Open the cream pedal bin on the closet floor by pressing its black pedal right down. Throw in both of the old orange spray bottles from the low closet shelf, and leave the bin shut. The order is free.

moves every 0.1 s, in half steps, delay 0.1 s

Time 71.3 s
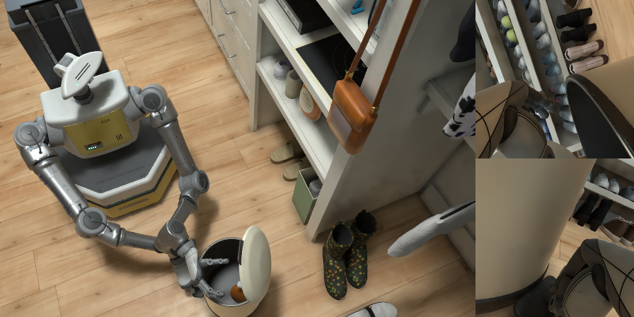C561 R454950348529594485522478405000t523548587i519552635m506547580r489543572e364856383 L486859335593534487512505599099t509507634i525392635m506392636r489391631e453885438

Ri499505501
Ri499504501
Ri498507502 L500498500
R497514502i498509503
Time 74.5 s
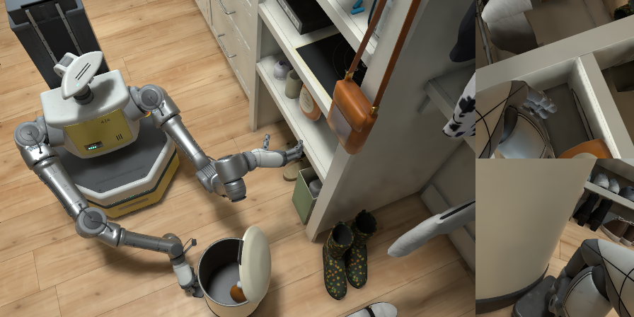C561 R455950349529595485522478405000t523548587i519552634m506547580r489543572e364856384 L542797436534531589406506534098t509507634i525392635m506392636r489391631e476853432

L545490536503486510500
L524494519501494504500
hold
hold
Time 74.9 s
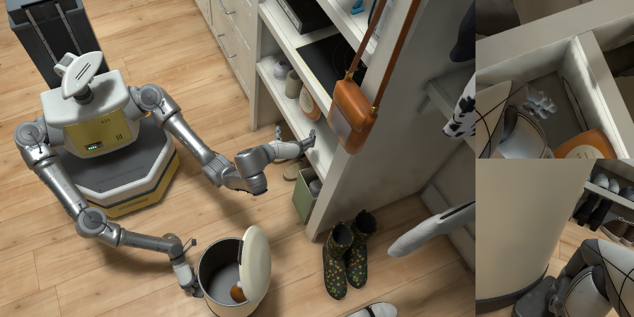C561 R455950348529595485522478405000t523548587i519552635m506547580r489543572e364856383 L548796441526531591404500528098t509507634i525392635m506392636r489391631e481849433

Ri499505501
hold
Ri499503501 L506500511500498500500
Ri499504502 L518500527500496500500
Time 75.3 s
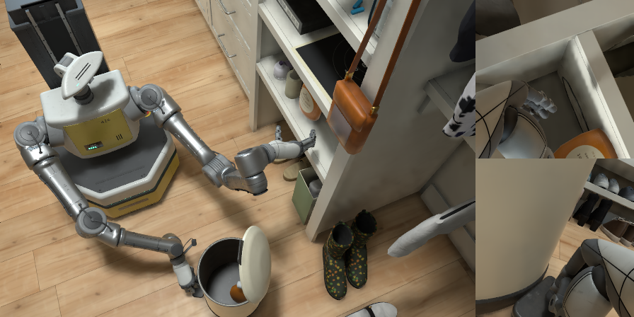C561 R455950348529595485522478405000t523548587i519552634m506547580r489543572e364856383 L548796442526531591404501528098t509507634i525392635m506392636r489391631e481849434

Ri499504501 L535502549500494500500
L547502569501492502500
Ri499506501 L554504582500490500500
Ri498507502 L554504585500492500500
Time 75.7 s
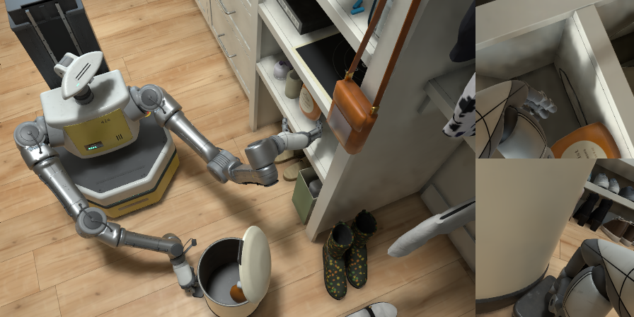C561 R455950348529595485522478405000t523548587i519551634m506547580r489543572e364856384 L557797455521531593402500522098t509507634i525392635m506392636r489391631e487849441

L549506578500494500500
L543504573502494499500
Ri499506501 L535506566502490499500
L527506560500484500500
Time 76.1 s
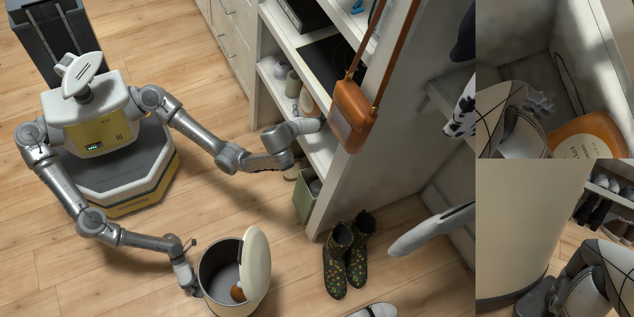C561 R455950349529595485522478405000t523548587i519552634m506547580r489543572e364856383 L566799470515531594401500516098t509507634i525392635m506392636r489391631e493849449

L520506553500476500500
Ri498508502 L512502549500468500500
Ri498507502 L507502542500468500500
L503500538500470500500
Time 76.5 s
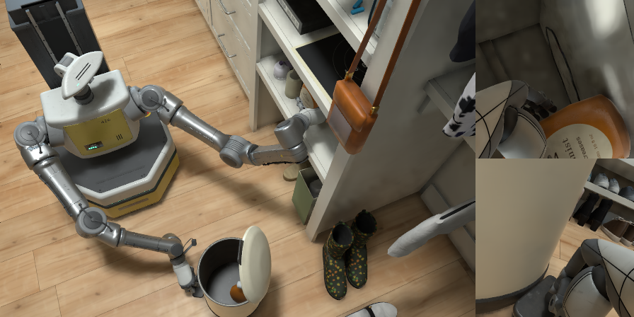C561 R455950348529595485522478405000t523548587i519551634m506547580r489543572e364856384 L569800480496531595400499496098t509507634i525392635m506392636r489391631e498845455

Ri498508502 L500500530502478499500
Ri498507502 L498498521502486499500
L498498511500494500500
hold
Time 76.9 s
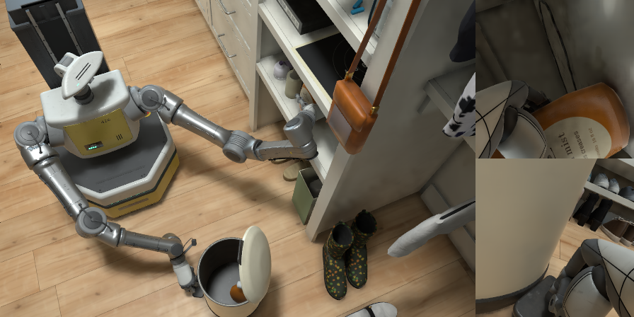C561 R455950349529595485522478405000t523548587i518552635m506547580r489543572e364856383 L568800485485531594401500484098t509507634i525392635m506392636r489391631e500843458

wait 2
Lt500497500i500503500m500503500r500503500
Ri499506502 Lt501496500i500505500m500504500r500505500
Lt501496500i500505500m500504500
Lt501496500i500505500m500504500r500505500
Ri499505501 Lt501496500i500505500m500504500r500505500
